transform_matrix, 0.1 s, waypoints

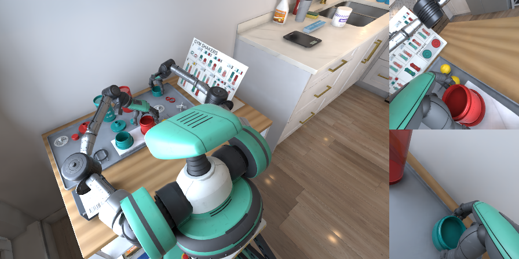R 809 -216 33, -1 0 -100, 96 26 -1, 65, tips 15 8 125, 24 88 126, 6 87 125, -10 40 62, -21 39 57. L 574 -19 77, 0 -1 -100, 36 93 -1, 88, tips 16 4 124, 23 -99 125, 6 -98 125, -10 -40 62, -21 -39 55. Base. Camera -116 193 786, 53 -39 -75, -61 -79 -2
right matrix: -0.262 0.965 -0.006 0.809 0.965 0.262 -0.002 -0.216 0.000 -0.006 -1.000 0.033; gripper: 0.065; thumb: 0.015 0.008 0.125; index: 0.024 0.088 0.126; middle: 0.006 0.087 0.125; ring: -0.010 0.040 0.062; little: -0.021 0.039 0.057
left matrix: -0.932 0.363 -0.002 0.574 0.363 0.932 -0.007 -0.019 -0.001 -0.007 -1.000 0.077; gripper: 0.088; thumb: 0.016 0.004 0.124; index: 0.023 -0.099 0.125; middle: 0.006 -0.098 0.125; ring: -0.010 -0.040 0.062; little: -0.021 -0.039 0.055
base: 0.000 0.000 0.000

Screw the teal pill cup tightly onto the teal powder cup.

right matrix: -0.252 0.968 -0.008 0.810 0.968 0.252 -0.006 -0.217 -0.004 -0.010 -1.000 0.032; gripper: 0.051; thumb: 0.017 0.041 0.119; index: 0.023 0.070 0.125; middle: 0.006 0.070 0.122; ring: -0.010 0.040 0.061; little: -0.020 0.039 0.055
left matrix: -0.932 0.363 -0.003 0.574 0.363 0.932 -0.007 -0.019 0.000 -0.008 -1.000 0.076; gripper: 0.086; index: 0.024 -0.097 0.125; middle: 0.006 -0.097 0.125; little: -0.021 -0.039 0.058
base: 0.000 0.001 0.001
